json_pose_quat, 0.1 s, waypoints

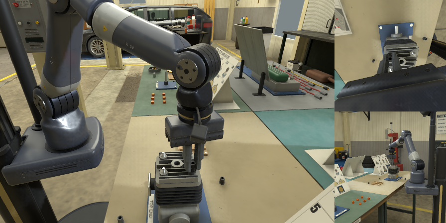R 391 -391 190, 0 0 -100, -100 4 0, 13. Base. Camera 243 -713 505, 25 86 -46, 96 -29 -3
{"arm": {"position": [0.391, -0.391, 0.190], "rotation": [0.002, 0.694, -0.720, 0.001], "gripper": 0.013}, "base": [0.000, 0.000, 0.000]}

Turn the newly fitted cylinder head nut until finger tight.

{"arm": {"rotation": [-0.001, 0.505, -0.863, 0.002], "gripper": 0.009}, "base": [0.001, 0.000, 0.000]}
